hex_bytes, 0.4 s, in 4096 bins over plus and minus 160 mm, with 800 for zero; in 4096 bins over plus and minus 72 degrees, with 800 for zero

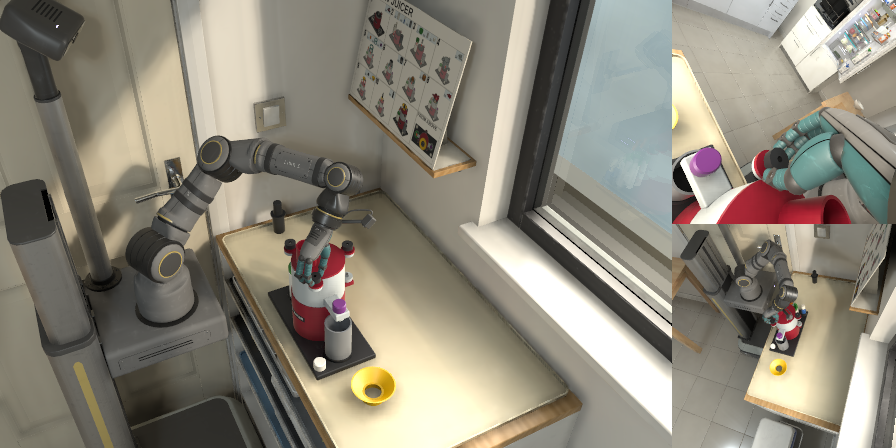R -48 940 1009, 0 100 -1, -67 0 -74, 19, tips 12 23 104, 18 55 105, 4 54 105. Base. Camera 1177, 0 62 78, 100 0 0

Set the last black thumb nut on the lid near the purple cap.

8018027F07FB7FF4CBAF17E87A280E80585780A7FE83F803800800800
